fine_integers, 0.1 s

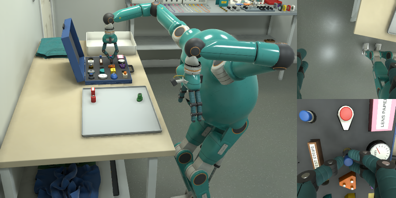R 418 -539 69, -3 1 -100, -99 14 3, 6, tips 0 -12 146, 12 11 147, -12 11 147. L 325 425 211, 1 0 -100, 0 -100 0, 126, tips 0 75 145, 12 -74 147, -12 -74 147. Base. Camera 825 1433 827, -28 -84 -46, -95 30 4
41841,-53897,6889,20435,-23610,-384,582,0,-1208,14559,1151,1060,14665,-1151,1108,14651,32506,42489,21147,-31408,-29,-119,12610,0,7513,14545,1152,-7408,14653,-1151,-7408,14653,0,0,0

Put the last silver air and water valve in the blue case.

41831,-53782,6428,20397,-23555,-332,0,0,-770,14409,1151,745,14554,-1151,796,14542,32540,42504,21139,-31408,-30,-118,12610,0,7516,14543,1152,-7410,14652,-1151,-7410,14652,1,0,0
